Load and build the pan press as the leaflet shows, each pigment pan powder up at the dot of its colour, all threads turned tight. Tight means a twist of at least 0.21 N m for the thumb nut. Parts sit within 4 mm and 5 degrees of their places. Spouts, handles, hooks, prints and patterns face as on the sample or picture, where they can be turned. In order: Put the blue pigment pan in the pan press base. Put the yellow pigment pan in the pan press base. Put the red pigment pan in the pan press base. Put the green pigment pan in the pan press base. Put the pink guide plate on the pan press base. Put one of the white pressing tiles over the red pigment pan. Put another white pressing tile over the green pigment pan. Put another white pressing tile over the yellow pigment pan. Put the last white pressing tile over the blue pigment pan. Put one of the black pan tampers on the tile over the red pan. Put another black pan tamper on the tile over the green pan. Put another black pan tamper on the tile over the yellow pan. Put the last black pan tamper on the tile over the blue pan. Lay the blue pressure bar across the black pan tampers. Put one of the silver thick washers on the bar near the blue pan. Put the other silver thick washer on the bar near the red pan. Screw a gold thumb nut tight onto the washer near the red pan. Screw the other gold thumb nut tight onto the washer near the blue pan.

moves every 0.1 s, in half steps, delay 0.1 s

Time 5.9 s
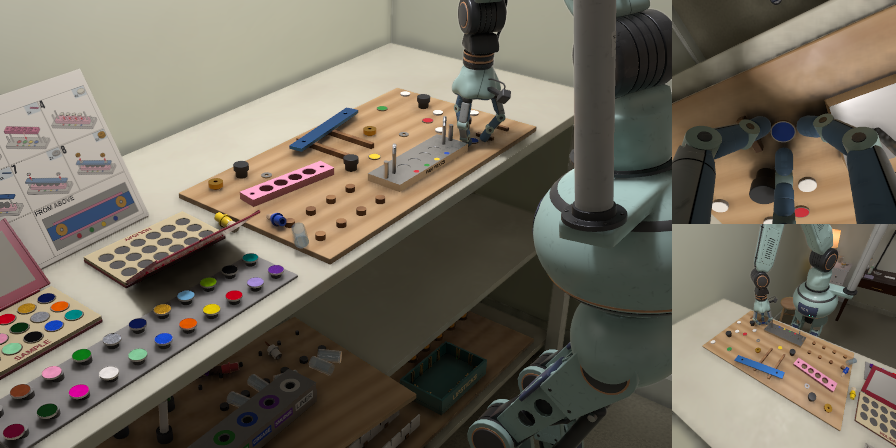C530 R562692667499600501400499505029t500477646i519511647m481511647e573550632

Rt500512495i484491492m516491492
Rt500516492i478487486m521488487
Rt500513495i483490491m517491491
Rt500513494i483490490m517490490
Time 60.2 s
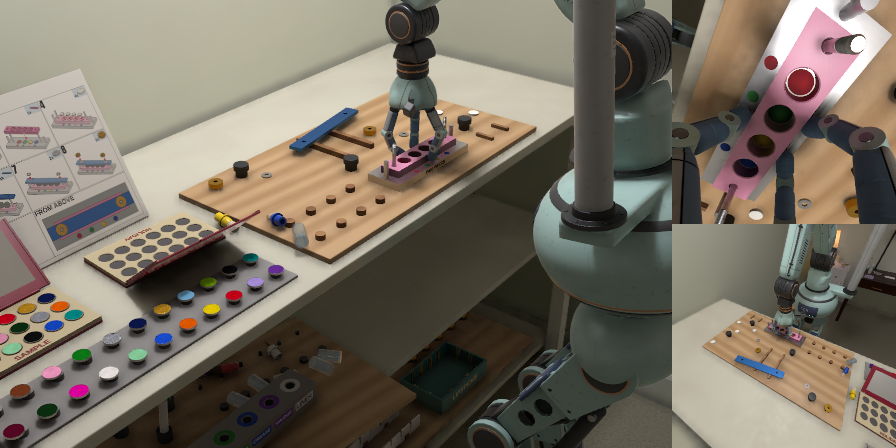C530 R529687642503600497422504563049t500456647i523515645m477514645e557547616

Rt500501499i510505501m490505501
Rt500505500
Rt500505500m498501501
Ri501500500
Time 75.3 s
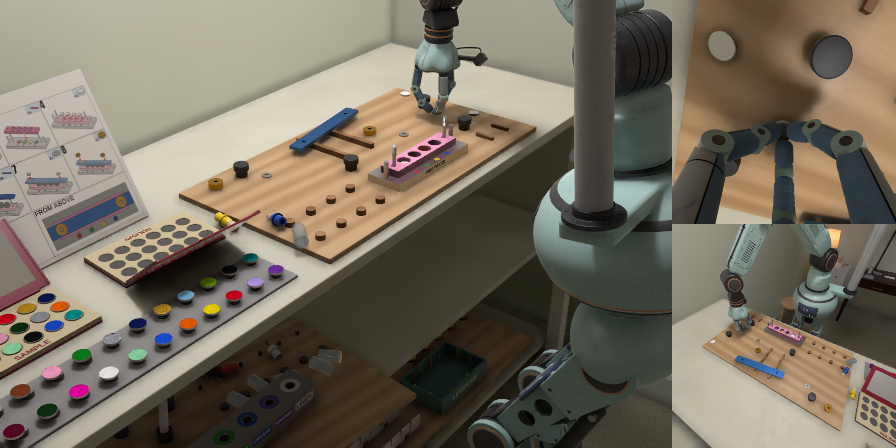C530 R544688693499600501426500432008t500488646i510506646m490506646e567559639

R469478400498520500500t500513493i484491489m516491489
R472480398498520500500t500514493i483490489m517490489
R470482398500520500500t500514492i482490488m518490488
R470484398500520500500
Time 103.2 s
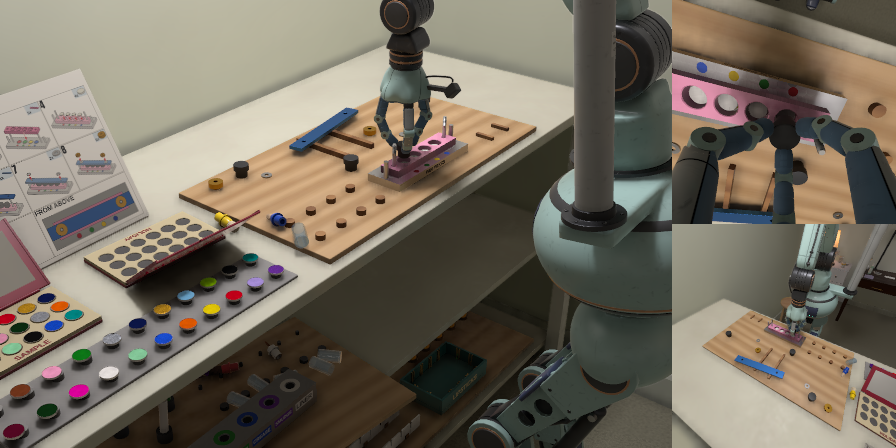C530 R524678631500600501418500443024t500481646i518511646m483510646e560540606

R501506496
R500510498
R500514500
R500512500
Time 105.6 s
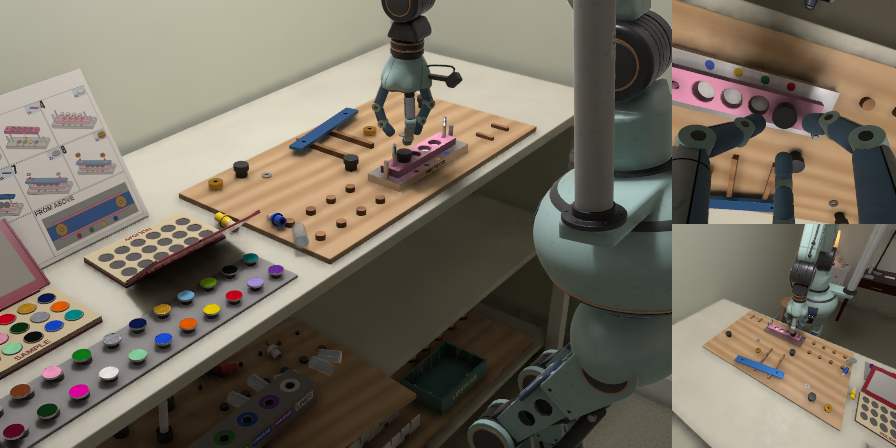C530 R523671630499600501418499443039t500472647i524513647m476514646e564536602

R417500523500496500500
R419524524500496500500
R430534521500496500500
R443538515
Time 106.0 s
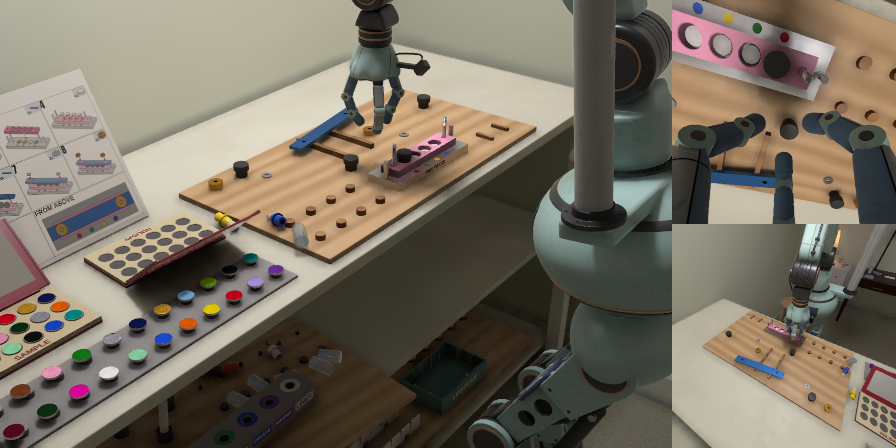C530 R506671635500600500420499440040t500472647i524514647m476514647e554544606

R464532508
R483524505502498502500
hold
R500502500
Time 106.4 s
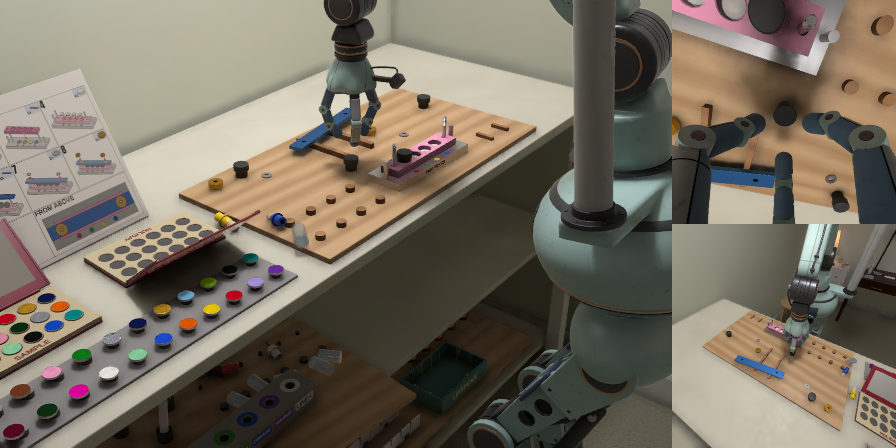C530 R499677637499600500421500439040t500472647i524514647m476514647e549548609

R500500500500500500500
hold
R500504500
R498518498
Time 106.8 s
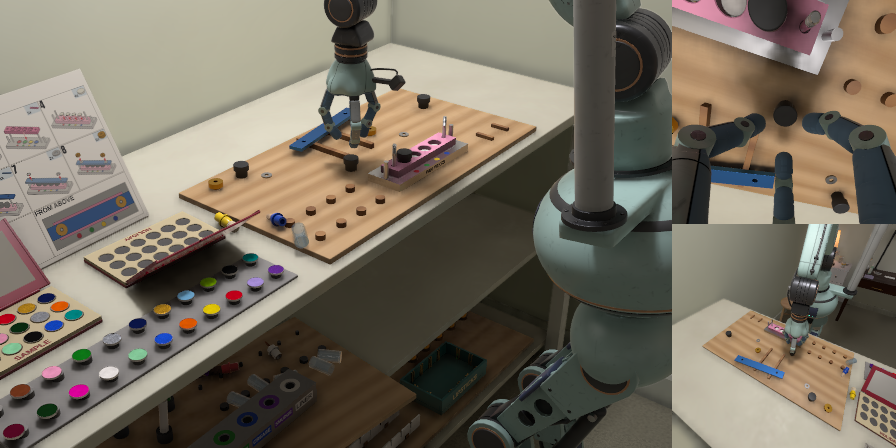C530 R499677637499600500421499439040t500472647i524514647m476514647e549548609

R498534498
R498542500
R500540500
R500530500
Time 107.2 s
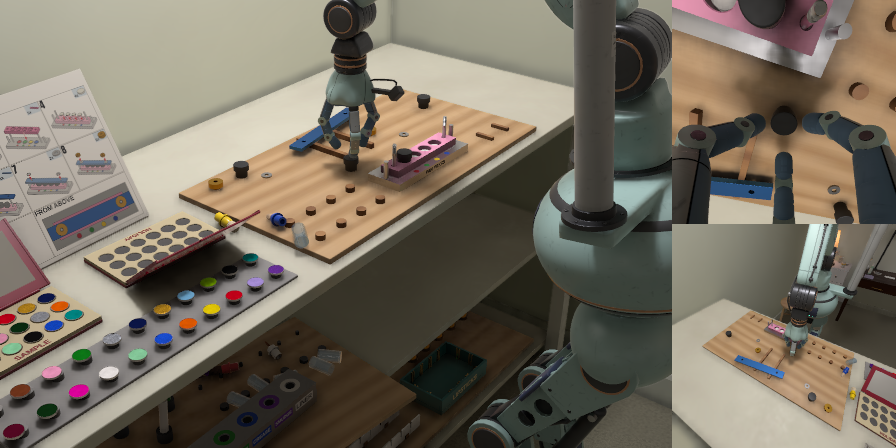C530 R499684636499600500421500439040t500472647i524514647m476514647e545553611

R500518500
R500508500
hold
hold
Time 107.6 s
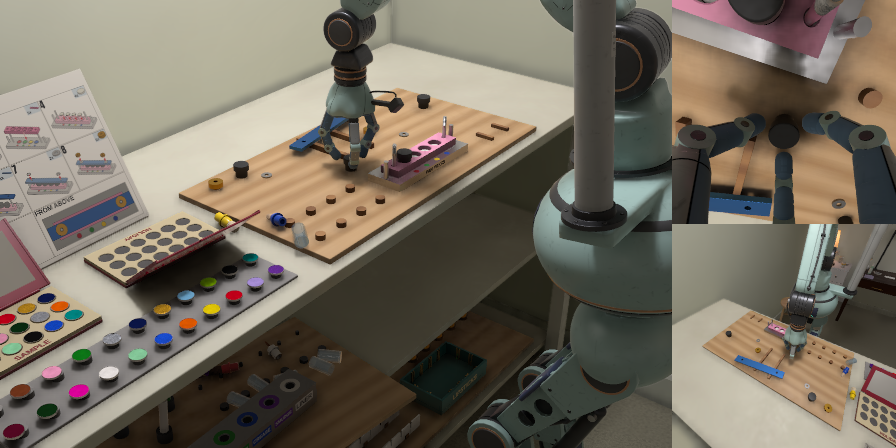C530 R499688636499600500421500439040t500472647i524514647m476514647e544554611

R500500500t500506500i495498500m504498500
hold
Rt500506500i495498500m504498500
Rt500506500i495497500m504498500
Rt500506500i495497500m504498500
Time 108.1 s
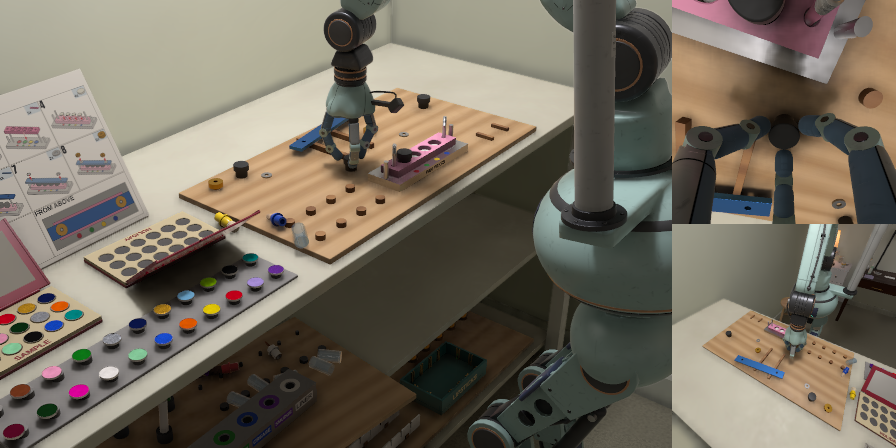C530 R499688636499600500421499439030t500478647i520512647m480512647e544554611

Rt500506500i495497500m504498500
Rt500500499i500500499m502499500
Rt500505498i494496497m504497498
Rt500508496i490494495m508495496
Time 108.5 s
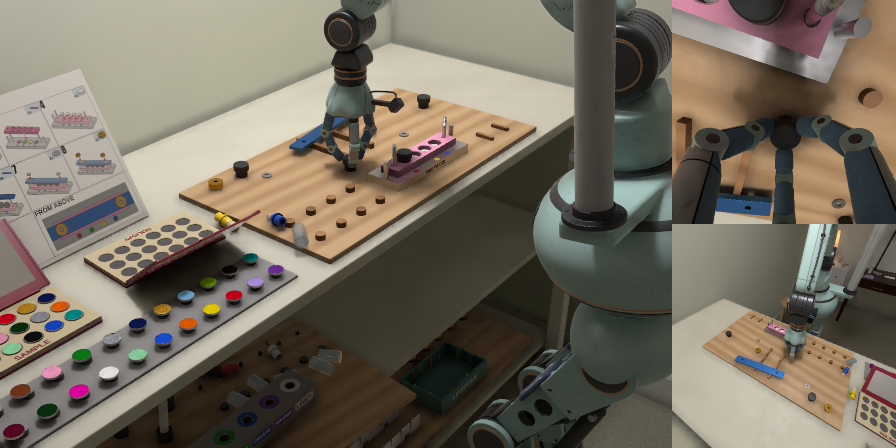C530 R499688636499600500421499439026t500481647i518511647m482511647e544554611

Rt500510496i489493495m510494495
Rt500507497i491494496m508496496
hold
hold
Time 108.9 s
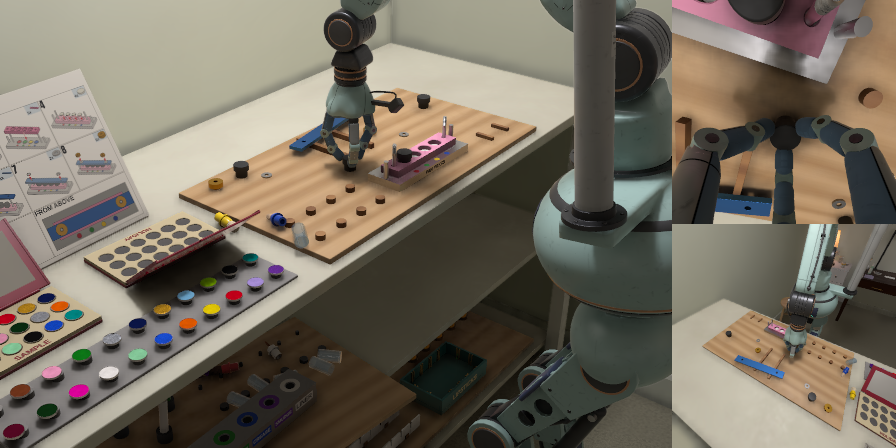C530 R499688636499600500421499439024t500482647i518511647m482510646e544554611

R508488499
R518472499
R533460499500498500500
R549454500
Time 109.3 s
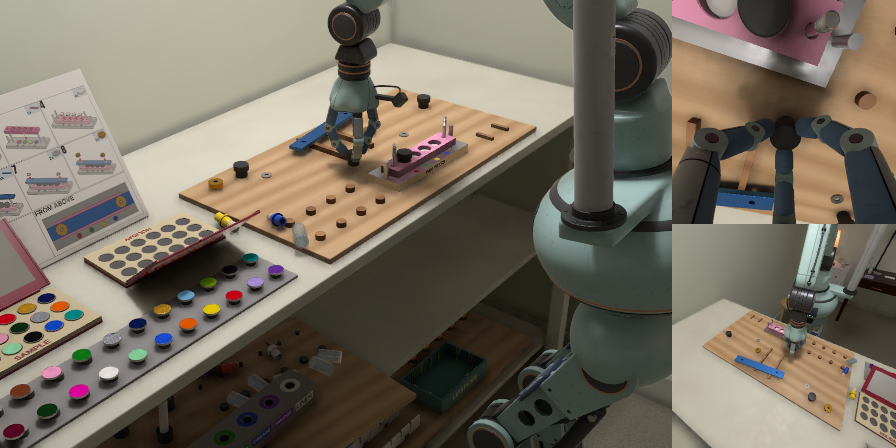C530 R503683636499600500421499439023t500482647i518510647m482511646e548550610

R563450500498498500500
R573452499
R581462499500498498500
R582476497500496498500t500508497i490494495m509494496
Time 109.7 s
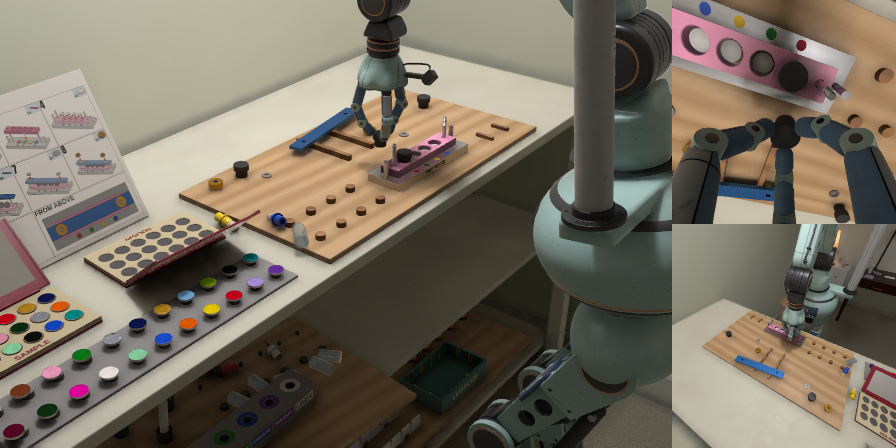C530 R518673637499600500422499438023t500482647i518510647m482511646e560540606

R567502498t500509496i488494494m510494495
R549528500t500508497i490494495m509494496
R526534500t500506497i492495496m507495496
R510528500
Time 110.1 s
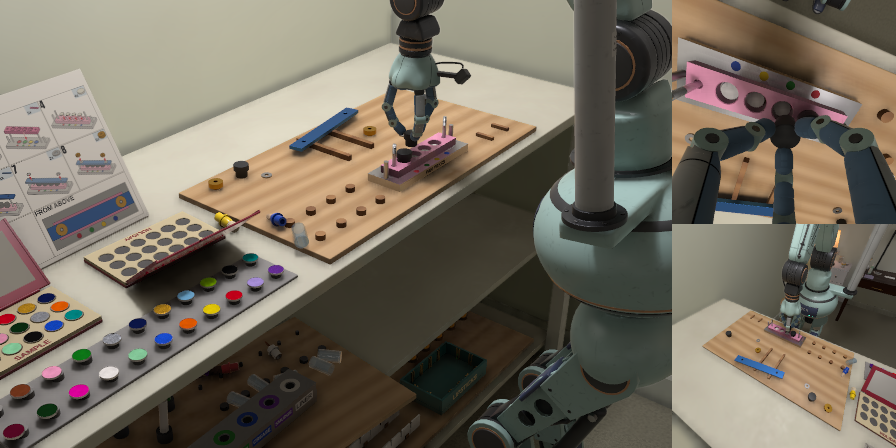C530 R529676636499600500423499437023t500482647i517510646m482510646e564538607

R502516498
R500506500500498500500m508496497
R500500500
hold
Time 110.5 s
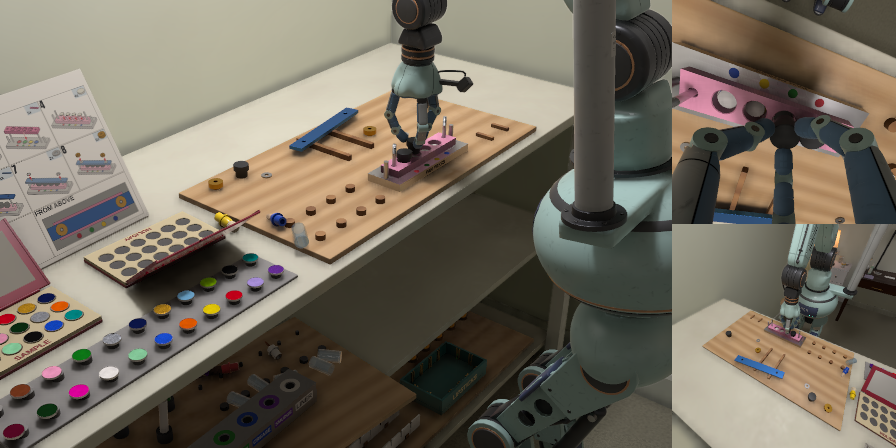C530 R529679636499600500423499436023t500482647i517510646m482510646e562540609

hold
R502502502
R502506502
R500510502
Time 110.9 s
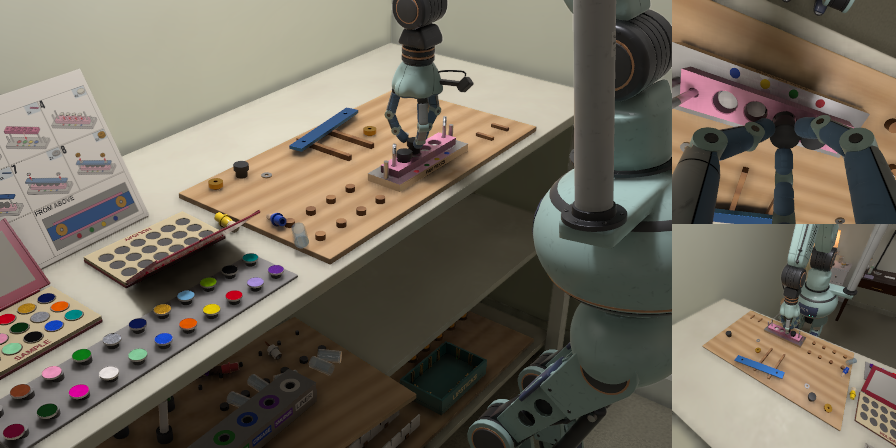C530 R530679637499600500423499436023t500482646i517510646m482510646e562540609

R500512502
R500512500
R500510500
hold
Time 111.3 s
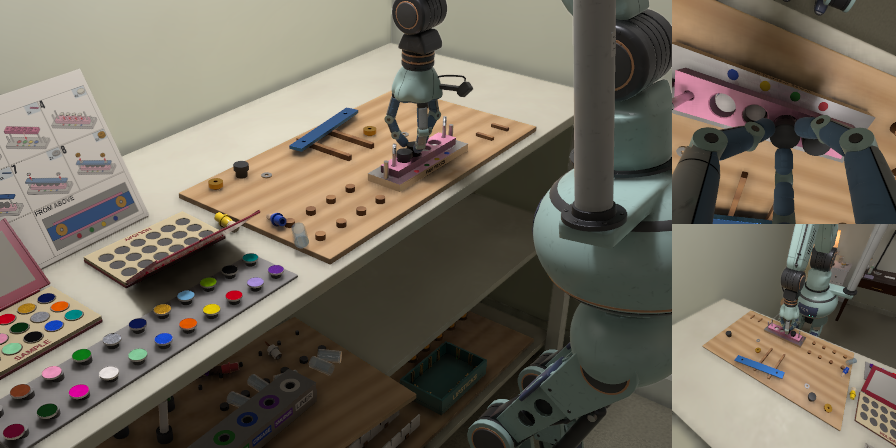C530 R529682637499600500423499436023t500482646i517510646m482510646e561541610

hold
hold
Rt500505498i493497497m507496497
Rt500502499i497499499m503499499
Rt500499500i501500500m499500500
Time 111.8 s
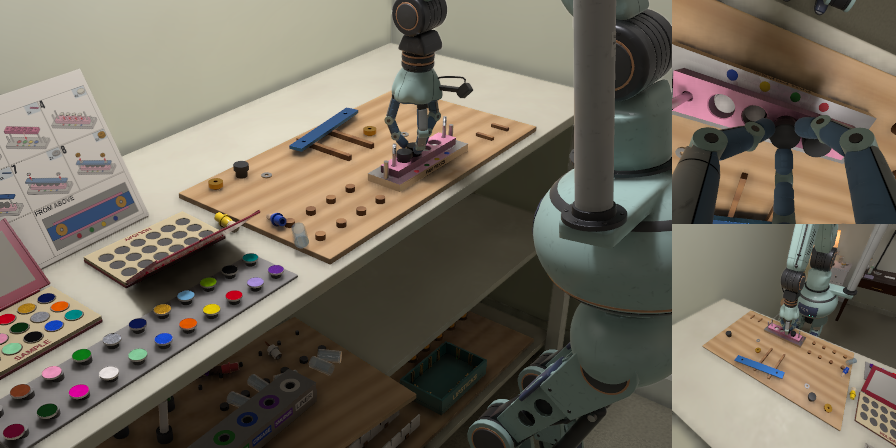C530 R529682637499600500423499436024t500482646i517510647m482510646e561541610

Rt500497500i503501500m497502500
Rt500496500i503502500m497502500
hold
Rt500497500i501501500m499500500
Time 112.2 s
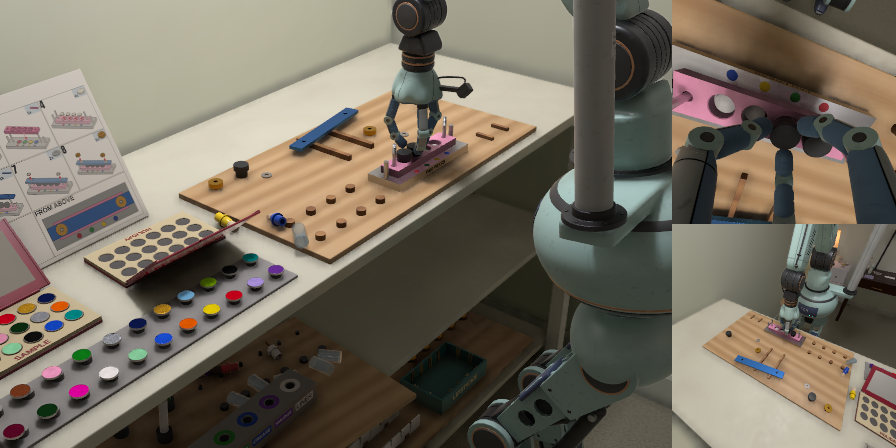C530 R529682637499600500423499436031t500478647i520512647m479512646e561542610

hold
hold
hold
R501486506t500496500i504502500m497502500
R503472517
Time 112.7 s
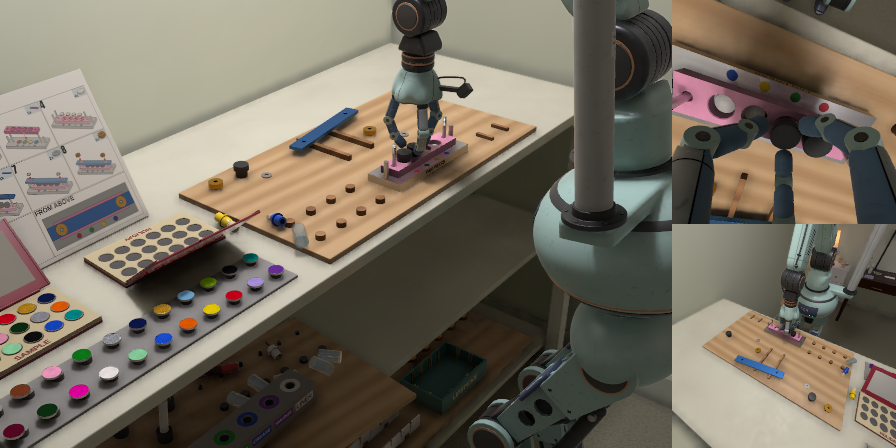C530 R530681637499600500423499436033t500476647i521512647m478512646e561542611

R508472542500502500500
R511478569
R514486589
R515490598500502500500
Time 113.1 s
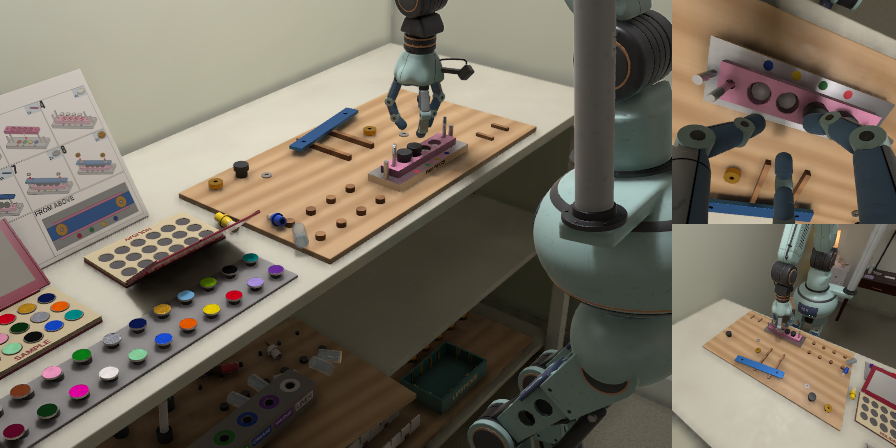C530 R531676648499600500423499437040t500472647i524514647m476514646e564540612

R518492602
R518494604
R516496602502502498500
R516496602
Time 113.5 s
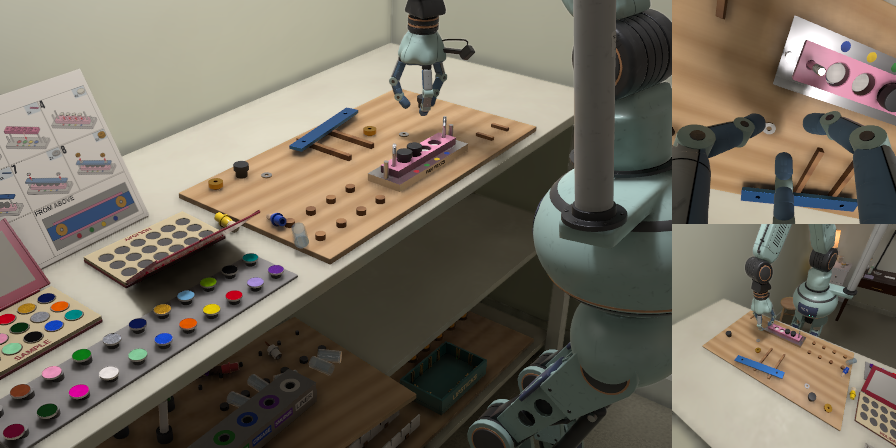C530 R535674673499600499422499438040t500472647i524514647m476514646e566546624

R518498604502502500500
R518500602
R516504602
R517506600502502500500
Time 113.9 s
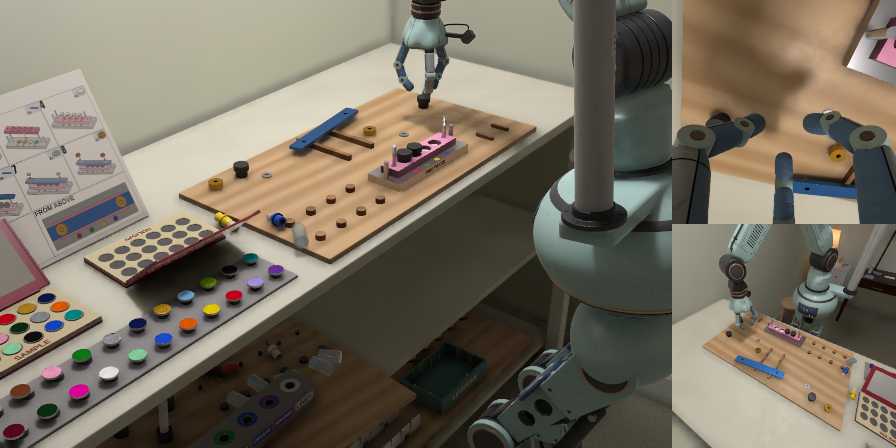C530 R538674695499600500421499438040t500472647i524514647m476514646e567555635

R514508589
R512510575
R508512550
R504512529
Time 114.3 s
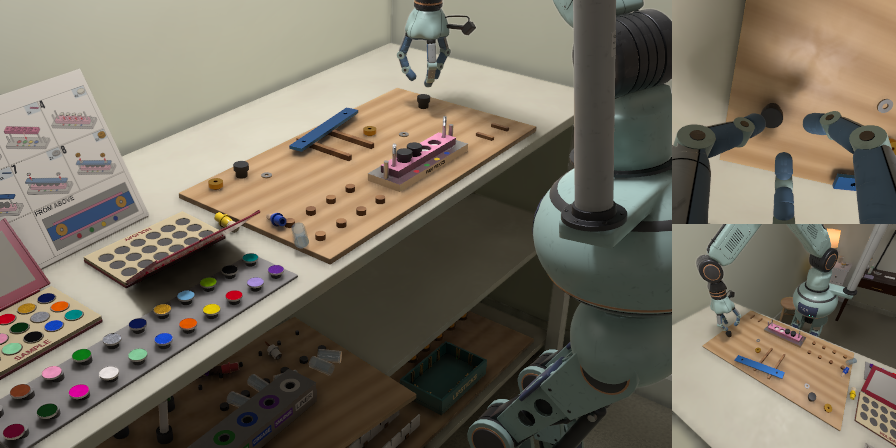C530 R541676711499600500421499439040t500472647i524514647m476514646e568563643

R502506512
hold
hold
hold
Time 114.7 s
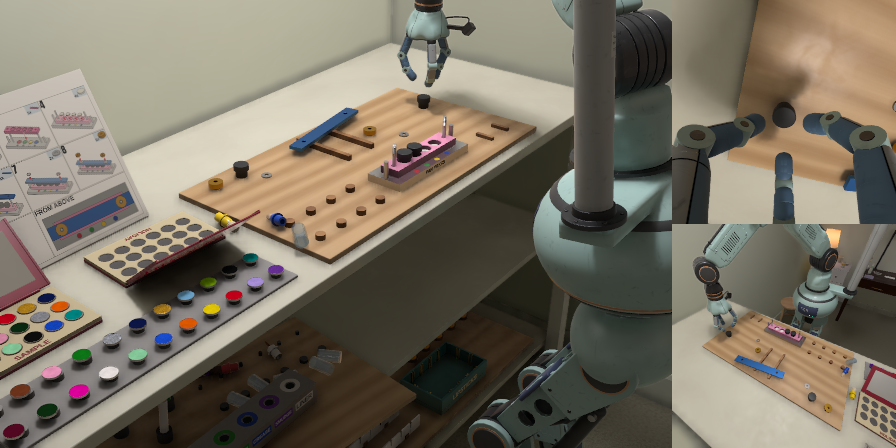C530 R541677713499600500421499439040t500472647i524514647m476514646e568566645

R498520502
R496538501
R496544501
R498538502
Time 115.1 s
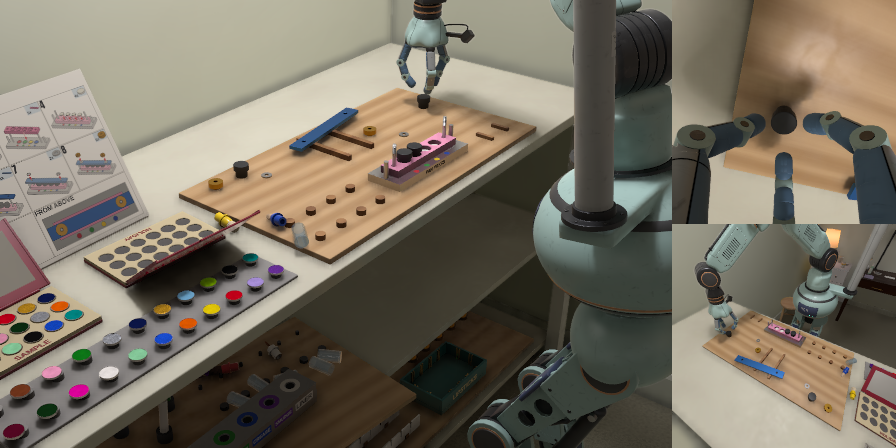C530 R540684713499600500421499439040t500472647i524514647m476514646e567570647

R500530500
R500520500
hold
hold
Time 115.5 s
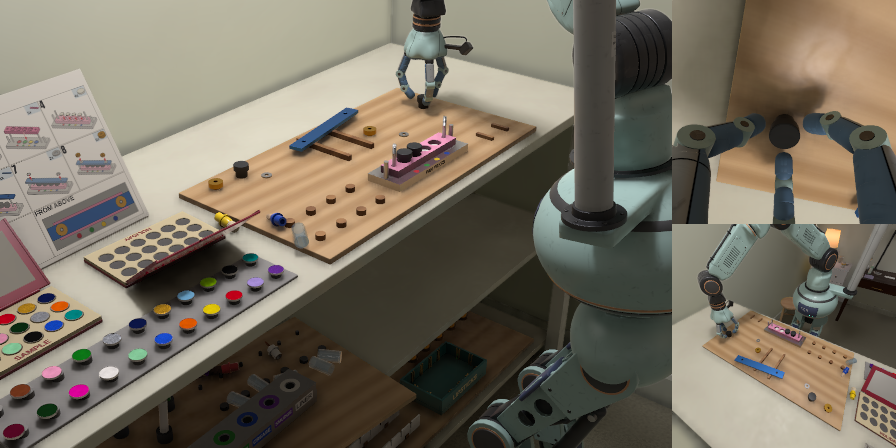C530 R540688713499600500421500439040t500472647i524514647m476514646e567572649

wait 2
Rt500505500i495497500m504498500
hold
Rt500505500m504498500
Rt500505500i495497500m504498500
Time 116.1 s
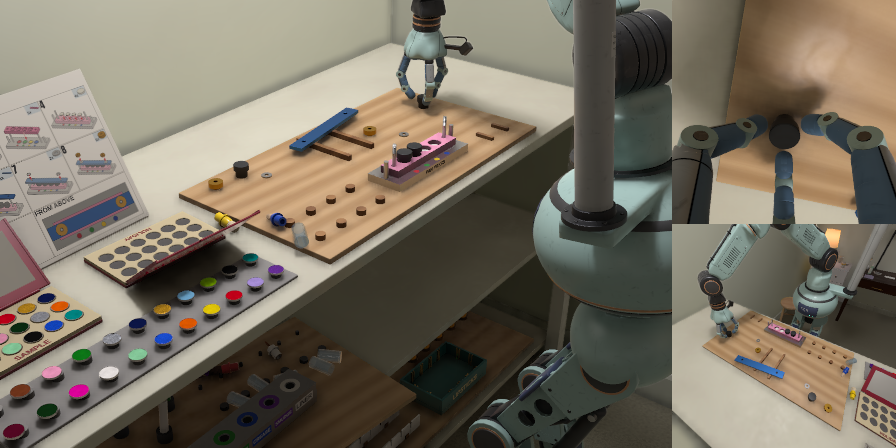C530 R540688713499600500421500439034t500475647i522513647m478513647e567572649

Rt500505500i495497500m504498500
Rt500505500i495497500m504498500
Rt500500499i500500499m504498500
Rt500503499i496497498m502498499
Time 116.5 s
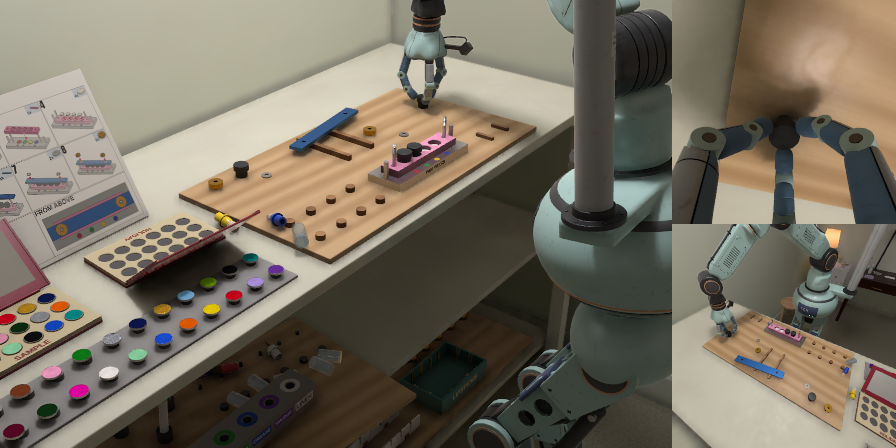C530 R540688713499600500421500439026t500480647i518511647m481511647e567572649

Rt500506497i492495496m506496497
Rt500508497i490494496m507496496
hold
hold
